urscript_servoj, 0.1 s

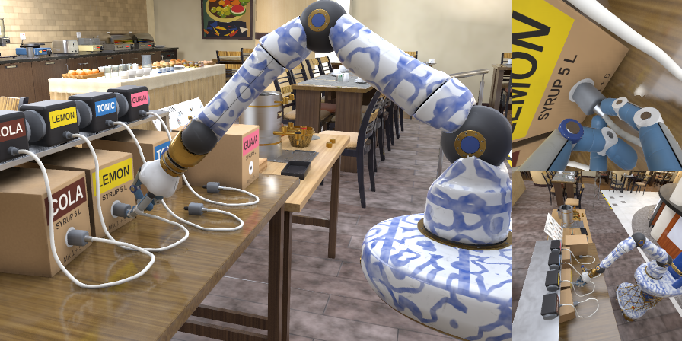R joints 11 52 19 90 -119 12 -70, 755 21 861, 71 1 -71, -71 1 -71, 22, tips 0 29 102, 10 8 148, -12 10 148. Torso joints 513. Base. Camera 102 902 1252, 36 -89 -28, -93 -37 0
servoj([0.1943, 0.9019, 0.3316, 1.5667, -2.0828, 0.2064, -1.2159])
rq_move(215)
set_thumb([0.000, 0.029, 0.102])
set_index([0.010, 0.008, 0.148])
set_middle([-0.012, 0.010, 0.148])
set_torso([0.513])
set_base([0.000, 0.000, 0.0000])

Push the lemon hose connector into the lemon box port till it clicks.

servoj([0.1961, 0.9034, 0.3342, 1.5688, -2.0857, 0.2071, -1.2147])
rq_move(202)
set_thumb([0.000, 0.028, 0.099])
set_index([0.016, 0.012, 0.147])
set_middle([-0.019, 0.012, 0.147])
set_base([0.000, 0.000, 0.0003])
